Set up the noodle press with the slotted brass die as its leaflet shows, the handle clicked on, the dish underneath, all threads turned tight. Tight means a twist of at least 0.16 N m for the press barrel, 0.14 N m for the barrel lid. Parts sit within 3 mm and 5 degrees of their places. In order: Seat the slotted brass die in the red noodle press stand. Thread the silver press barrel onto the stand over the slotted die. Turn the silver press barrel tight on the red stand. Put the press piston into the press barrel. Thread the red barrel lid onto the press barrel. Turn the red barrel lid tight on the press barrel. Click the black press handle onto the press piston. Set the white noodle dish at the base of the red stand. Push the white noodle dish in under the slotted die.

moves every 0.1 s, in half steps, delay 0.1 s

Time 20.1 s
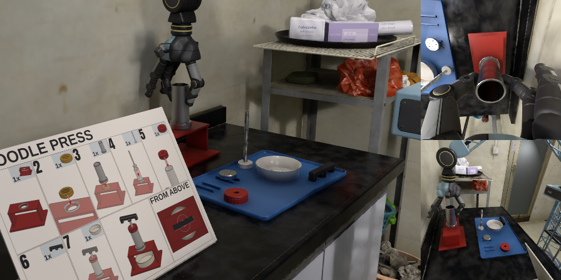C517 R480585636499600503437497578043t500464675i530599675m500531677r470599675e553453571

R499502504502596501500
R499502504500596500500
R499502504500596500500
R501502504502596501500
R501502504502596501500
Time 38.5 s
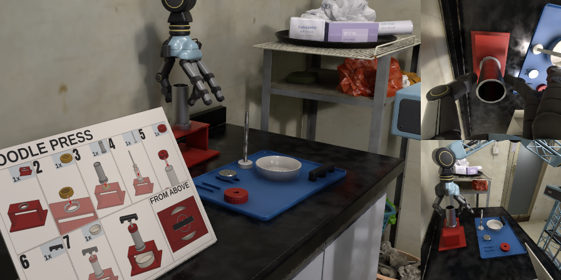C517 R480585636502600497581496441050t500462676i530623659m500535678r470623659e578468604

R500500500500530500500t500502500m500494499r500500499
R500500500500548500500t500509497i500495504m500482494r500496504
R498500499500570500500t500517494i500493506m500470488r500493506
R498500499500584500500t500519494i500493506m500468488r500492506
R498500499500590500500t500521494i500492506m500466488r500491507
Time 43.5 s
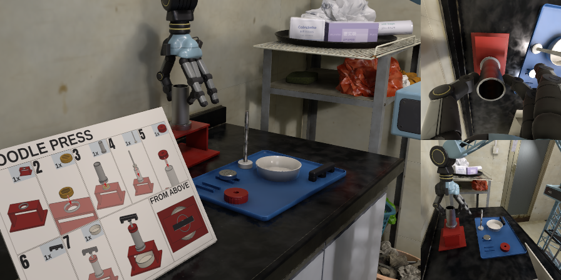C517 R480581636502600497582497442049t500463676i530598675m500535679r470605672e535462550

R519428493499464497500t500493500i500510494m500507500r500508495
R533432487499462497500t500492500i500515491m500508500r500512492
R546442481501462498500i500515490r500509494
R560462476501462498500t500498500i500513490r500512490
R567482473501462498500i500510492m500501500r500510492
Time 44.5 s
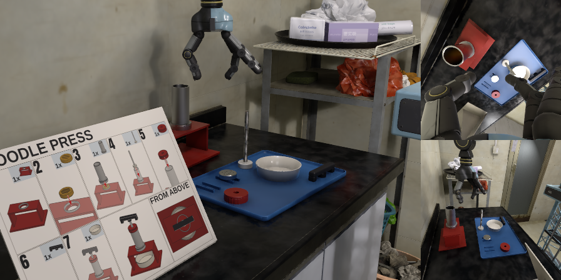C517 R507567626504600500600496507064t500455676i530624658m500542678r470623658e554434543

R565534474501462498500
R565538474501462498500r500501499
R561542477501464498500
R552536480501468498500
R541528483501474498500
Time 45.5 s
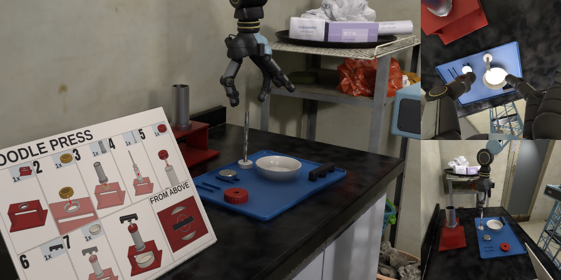C517 R527580617504600503587495549064t500455676i530625657m500542678r470623658e562428545

R497518495t500505500m500495500
R493538489t500509500m500491500
R494554492t500511500m500489500
R499556498t500512500m500488500
R500546500t500512500m500489500
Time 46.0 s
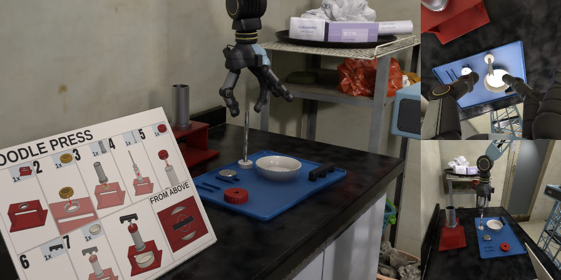C517 R527590616505600503587495549043t500465676i530625657m500531678r470623658e558433548

R500532500t500505499i500498501m500492498r500501499
R500516500t500501500i500499500m500499500
Rt500502500i500501500m500498500
R500500500t500504499i500501500m500496499
Rt500512496i500498502m500483494r500499501
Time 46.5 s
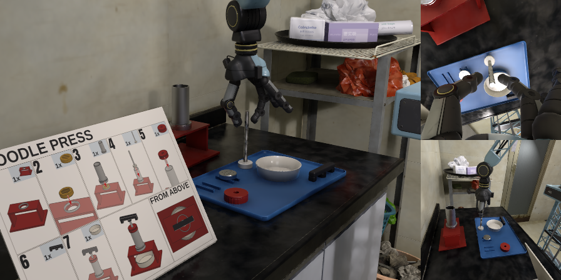C517 R527595616504600503587495549029t500472676i530625657m500524678r470622659e556435550

Rt500502500i500500501m500499500r500502498
Rt500503501m500499502
R499498502t500501502m500502503r500503497
hold
Rt500504500m500496500
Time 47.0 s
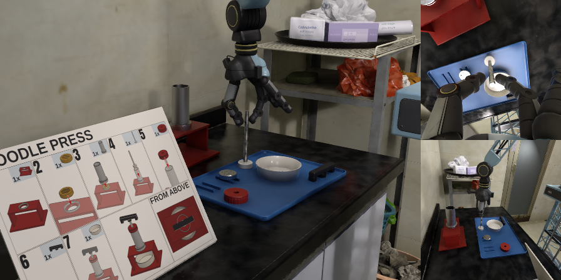C517 R526595616504600503587495549019t500477676i530624657m500519678r470621660e556435550

Rt500505500m500496500
Rm500496500
Rt500504500m500496500
Rt500504500m500496500
Rt500501499m500498499
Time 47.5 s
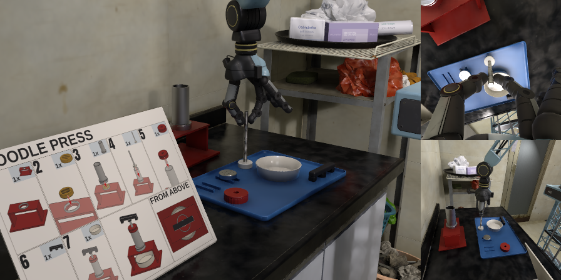C517 R526595616504600503587495549009t500482676i530624657m500515678r470621660e556435550

Rt500509496i500496503m500485493r500501499
Rt500517492i500493506m500472486r500497502
Rt500522489i500492506m500467481r500494505
Ri500492506m500468482r500493506
R500496500t500522490i500492506r500494504
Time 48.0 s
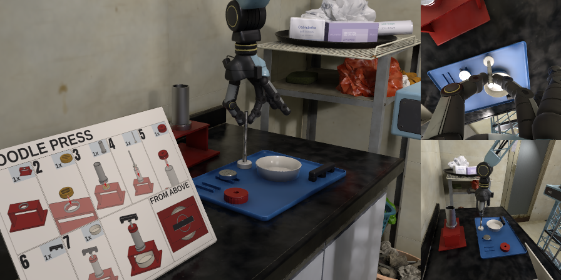C517 R526595616504600503587495549005t500484675i530616664m500512677r470614666e556435550

R500474500500494500500t500521490i500492505r500495503
R498448501500486500500i500492505r500496503
R493420504500476500500i500492505r500493504
R485402508501468498500i500492505
R476394511501464498500i500492505r500497501
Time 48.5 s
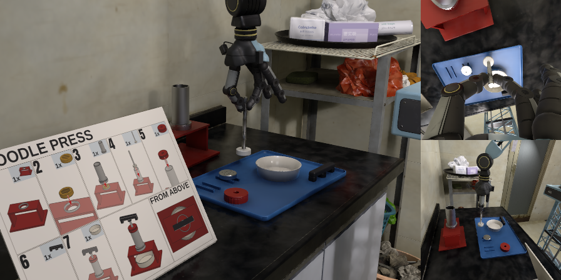C517 R525580617504600504578495562004t500484675i530605671m500512677r470604672e563427546

R467396513501464498500i500491504r500497502
R457402518501464498500i500493503r500495502
R449408522501464498500
R442412526500464500500
R437416527500464500500i500499501r500496502
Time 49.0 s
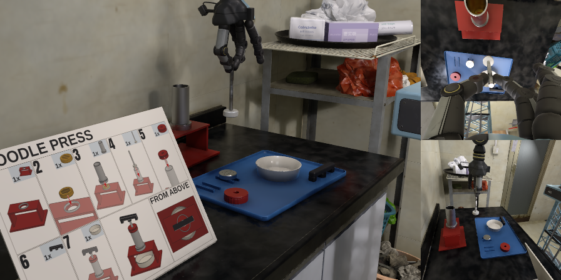C517 R514556621504600506556493583004t500484675i530596676m500512677r470599675e569421542

R430422529500462500500
R425428531501462498500
R422436535501464498500
R417444537500464500500
R414460536501464502500
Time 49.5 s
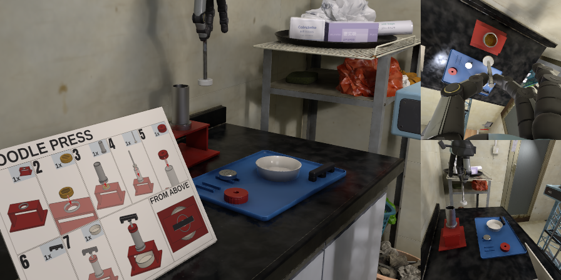C517 R493535631502600507521493597004t500484675i530595676m500512677r470595676e566426548

R418478535501468502500
R440504525502476501500
R468522515500484500500
R490518505499490502500
hold
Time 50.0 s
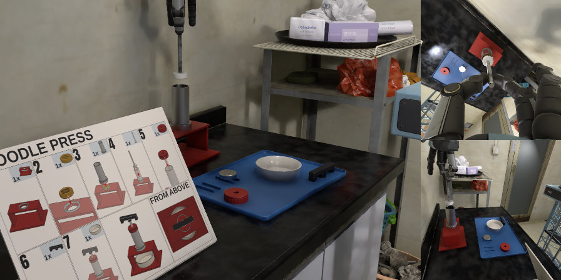C517 R479536637501600507501493600004t500484675i530595676m500512677r470595676e560435555

hold
R501500498
hold
hold
R501510496
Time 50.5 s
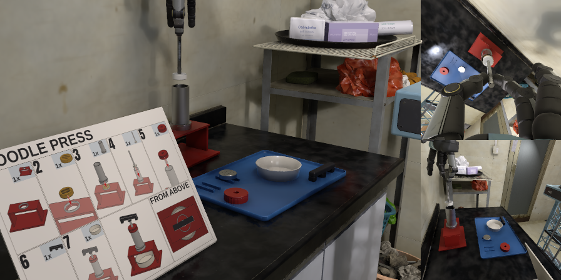C517 R480536637500600507501493600004t500484675i530595676m500512677r470595676e560434555

R502522494
R502524494
R501518498
R501516498
R501516498
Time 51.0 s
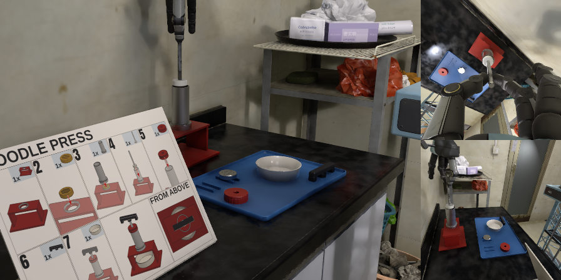C517 R480541636500600507501493600004t500484675i530595676m500512677r470595676e559435555

R500510500
hold
hold
hold
hold
R502522499
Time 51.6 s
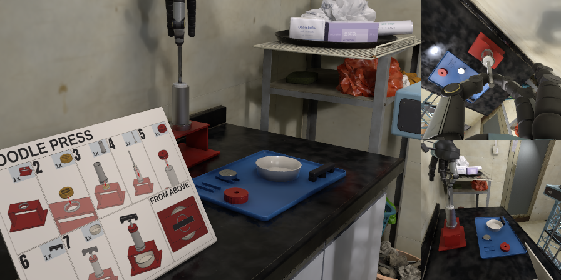C517 R480543636500600507501493600004t500484675i530595676m500512677r470595676e559436555

R504548499501500502500
R504574501
R502584501499500502500
R502584501
R502574501
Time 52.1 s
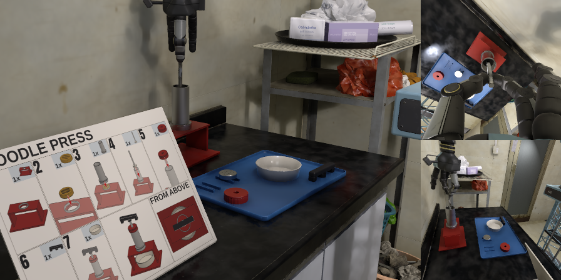C517 R480559636499600507501493600004t500484675i530595676m500512677r470595676e555441558

R502552499
R502534499
R500516500
hold
hold
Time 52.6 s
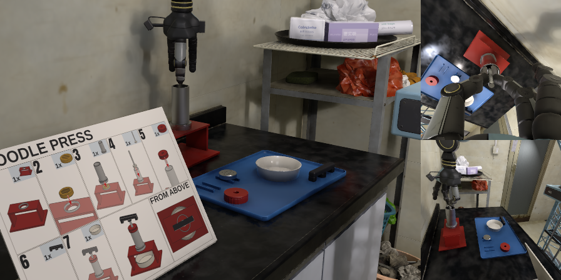C517 R480569636498600507501493600004t500484674i530595676m500512677r470595676e553444560

hold
Rt500511496m500483493
R502502501t500501500m500499500
Rt500499500m500501500
R502498499
R503476497500494500500t500499499m500500499
R505452491500488500500t500499499
R516434469500480500500t500495500i500502499m500504500r500502499
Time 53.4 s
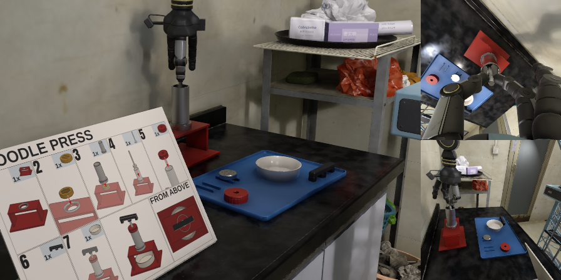C517 R481564635498600507497493600010t500482674i530595676m500515677r470595676e555441559

R526434443498472499500t500489501i500515492m500511500r500515492
R535452421498466499500t500486501i500520488m500514500r500518489
R542476410499466498500t500486501i500520487m500514501r500518489
R544500405499466498500t500486501i500516489m500513501r500515489
R545512403499466498500t500487501i500511492m500512501r500512491
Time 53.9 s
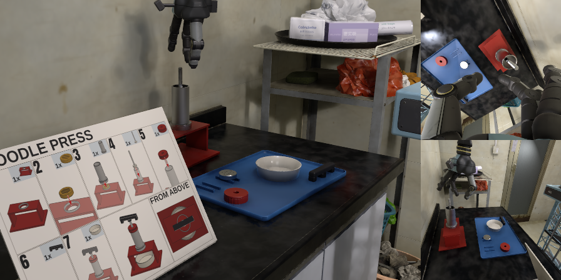C517 R490555615496600506468493595041t500467676i530617663m500531678r470615664e568425548

R544522405499466498500t500487500i500507494m500512500r500509493
R543530409497466497500t500488500i500503497m500511500
R542540410497466497500t500492500i500502498
R541548414499466498500t500496500i500505496
R539552416498466499500
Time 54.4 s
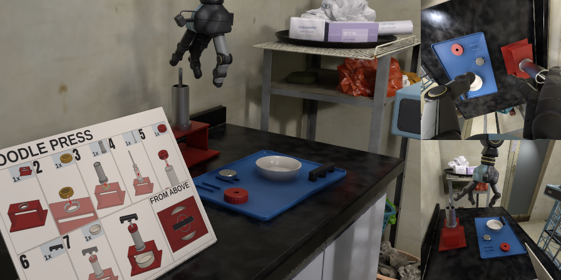C517 R501564591496600504440494580068t500453676i530622660m500545678r470624657e576417541

R538558418498468499500
R536564423499468498500i500501499
R532570428499466498500
R531576434499466498500
R529582440499466498500
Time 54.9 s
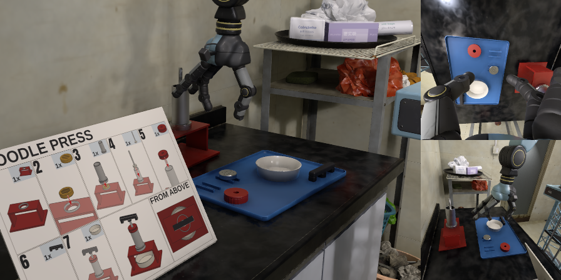C517 R511581571496600503418496557069t500453676i530625657m500545678r470624657e573418540

R525588445498466499500
R521594452498466499500
R517598464498468499500
R515596473501468498500
R509582484500474500500
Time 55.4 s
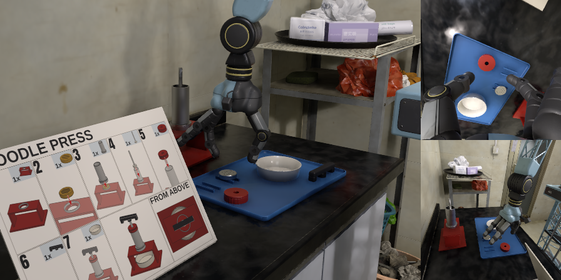C517 R516606559498600501405497530069t500452676i530625657m500545678r470624657e559430545

R503562490500480500500
R501540496500486500500
R501524498500492500500
R500512500
hold
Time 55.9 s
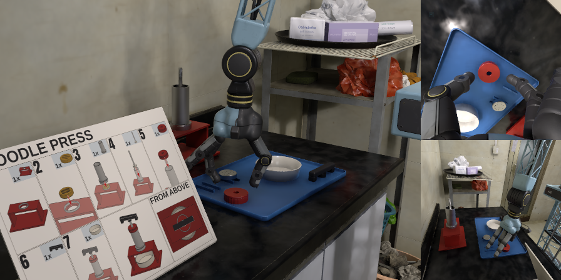C517 R516617558498600500402498519069t500452676i530625657m500545678r470624657e553438548

hold
hold
R505520504
R506540506
R505544504
R502534501
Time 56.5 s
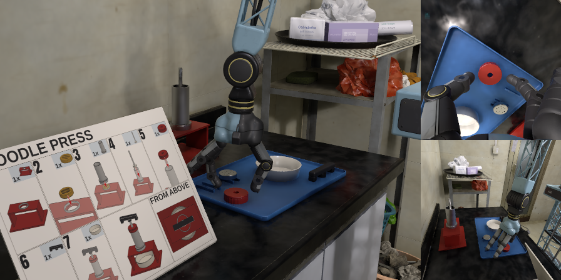C517 R517622559498600500402498519069t500452676i530625657m500545678r470624657e549443550

R502518499
R502506501
hold
hold
Rt500502500m500498500
Rt500505500m500495500
